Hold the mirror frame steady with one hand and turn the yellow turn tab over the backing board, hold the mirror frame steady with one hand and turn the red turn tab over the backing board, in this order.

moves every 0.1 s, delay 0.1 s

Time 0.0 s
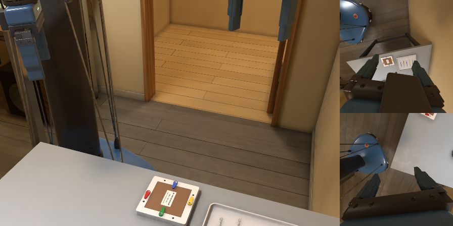C534 R435583415508600495518493402094e374538474 L543563412500600490574493433094e499530479

hold
B502503498
B508510494
B516518488
B523526482
B529532478
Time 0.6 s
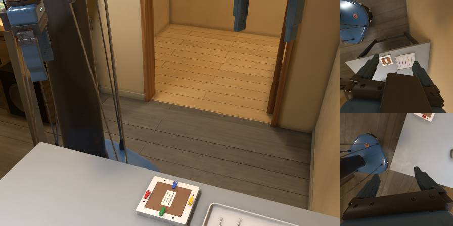C534 R438582413508599494515493401094e379538473 L546562406500599490572493431094e503530476

B532535476
B532535476
R499500500 B530534477
B526529480
B519522484
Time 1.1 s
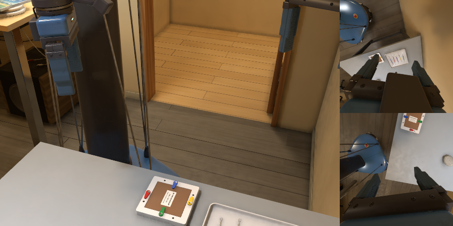C534 R455583401507600494507494400094e399539467 L562563384499600490566494425094e524530459

B512514490
B505506496
hold
hold
R498501501 L498500501
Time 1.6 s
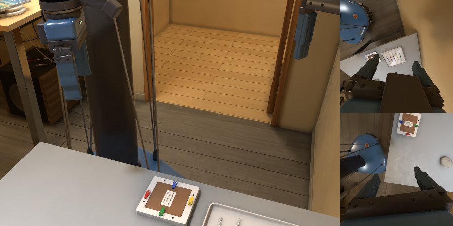C534 R458583398507600494504494400094e406539464 L564563379499600490564494423094e530530452

R500507500e500507500 L501507500e500507500
R502514499e500515500 L502515499e500515500
R502520499e500520500 L502521499e500520500
R501524499e500521500 L500525499e500521501
R499525500e500521501 L499525501e499521501
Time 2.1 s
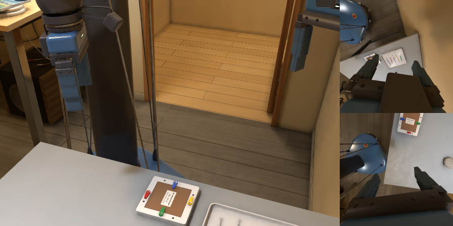C534 R458590398507600494504494400094e406544465 L564571379499600490564494423094e530536452

R499522501e500520500 L499521501e500520501
R499519501e500520500 L499518500e500519500
R500518500e500520500 L500518500e500520499
R500519500e500520500 L501519500e500520500
R500520500e500520500 L501520500e500520500
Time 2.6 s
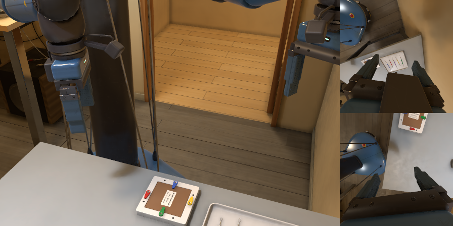C534 R458602398507600494504493400094e406555465 L564582379499600490564493423094e530547453

R500519500e500520500 L500519500e500520500
R500519500e500520500 L499519500e500520500
R500515500e501520499 L499515500e501519499
R500509500e501516499 L500509500e501515498
hold
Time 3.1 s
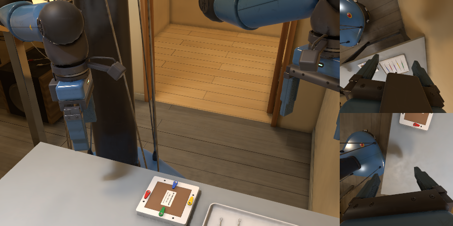C534 R458612398507600494504493400094e406567465 L564592379499600490564493423094e530558452

hold
hold
hold
hold
R504499496500500500460 L492502506499507497460
R508498491501499499460 L484504511498514493460
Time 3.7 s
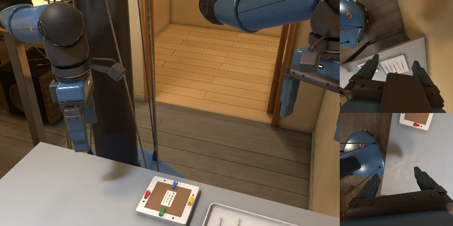C534 R458612398507600494504493400094e406568464 L564593379499600490564493423094e530560452

R511497489501499498460 L481504512498516492460
R513497489500499498460 L481503511498516492460
R515497488500499498460 L481504510498516492460
R516497488501498499460 L481504509497516492460
R518497488501498499460 L481504509497516492473
